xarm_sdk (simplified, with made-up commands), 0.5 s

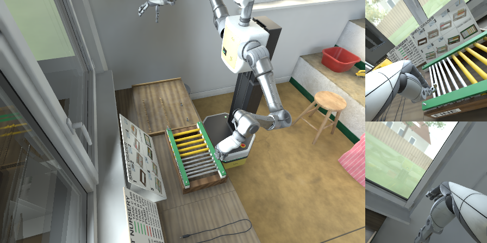R 589 -353 493, 43 0 -90, 89 -15 43, 104, tips 9 -10 133, 25 112 135, 7 113 135, -11 113 131. L 442 654 158, 9 3 -100, -97 -22 -10, 0, tips 18 -46 133, 18 -58 135, 7 -48 68, -11 -47 60. Base. Camera 810 1207 1101, -20 -66 -73, -96 28 0
right.set_servo_cartesian([589.0, -352.8, 493.1, 154.7, -3.6, 82.3])
right.set_gripper_position(850)
right.move_thumb(8.7, -10.1, 133.0)
right.move_index(24.9, 112.3, 134.9)
right.move_middle(6.5, 112.7, 135.3)
right.move_ring(-11.4, 113.2, 131.3)
left.set_servo_cartesian([442.0, 654.1, 157.9, -174.4, 0.5, -77.2])
left.set_gripper_position(0)
left.move_thumb(17.8, -45.7, 133.3)
left.move_index(17.7, -58.1, 134.8)
left.move_middle(6.9, -48.5, 67.8)
left.move_ring(-11.4, -46.6, 60.3)
base.move(0.0, 0.0, 0.0)

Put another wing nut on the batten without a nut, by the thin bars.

right.set_servo_cartesian([589.0, -352.8, 492.9, 154.7, -3.7, 82.3])
right.move_thumb(8.8, -9.9, 133.1)
right.move_index(24.9, 112.2, 134.9)
right.move_middle(6.5, 112.7, 135.4)
right.move_ring(-11.4, 113.0, 131.4)
left.set_servo_cartesian([429.8, 711.9, 145.0, -174.0, 0.2, -61.2])
left.move_thumb(19.8, -81.6, 112.3)
left.move_index(26.6, -19.5, 109.5)
left.move_middle(6.9, -47.9, 68.0)
left.move_ring(-11.4, -46.1, 60.2)
base.move(0.0, -0.1, 0.0)
